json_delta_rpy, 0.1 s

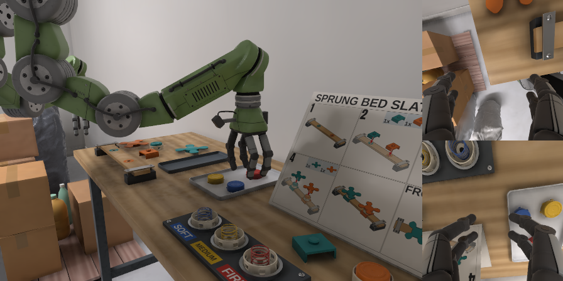R 402 -474 92, -1 0 -100, 34 94 0, 57, tips 18 -37 147, 18 37 147, -18 37 147, -18 -37 147. L 379 379 88, 0 0 -100, -47 -88 0, 126, tips 18 74 147, 18 -74 147, -18 -74 147, -18 74 147. Base. Camera -193 -935 347, 69 68 -24, 69 -72 -3

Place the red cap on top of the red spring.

{"right": {"position": {"x": 19.4, "y": 11.5, "z": 0.0}, "grip": 0.46}}
